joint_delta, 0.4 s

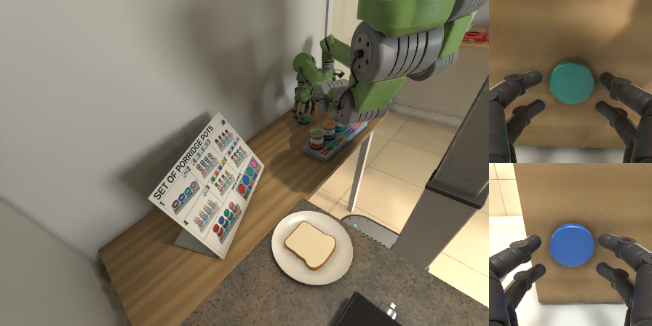R joints 20 2 56 43 136 125 26, 527 -362 40, 0 0 -100, 0 100 0, 60, tips 19 -38 147, 18 38 146, -18 38 146, -18 -38 146. L joints -38 25 33 40 139 120 87, 508 -136 40, 0 0 -100, -1 100 0, 60, tips 19 38 146, 18 -38 146, -18 -37 146, -18 38 146. Torso joints 764. Base. Camera -73 696 673, 61 -43 -67, -69 -71 -17

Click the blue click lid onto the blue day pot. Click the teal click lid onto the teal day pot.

R499501498500501498502501t500500500i500500499m500500500r500500500 L501501500500500500499501t500500500i500500500m500500500r500500500 B500500500
